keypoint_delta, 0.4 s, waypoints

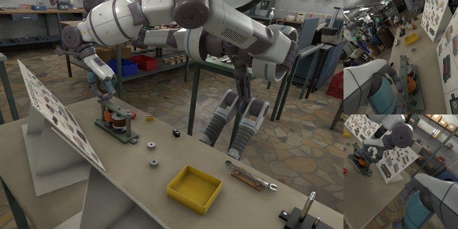R -396 310 1143, 0 100 0, -37 0 -93, 51, tips 21 22 153, 30 93 155, 6 94 154. L -248 400 857, 0 100 0, -93 0 37, 0, tips 24 -44 133, 29 -71 136, 9 -56 78. Base. Camera 514, 3 47 88, 100 -7 0

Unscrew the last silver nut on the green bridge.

R500500499499500496501500504t500500500i500500500m500500500 L500502500504500503500500496t500501500i501500500m500500501 B500500500
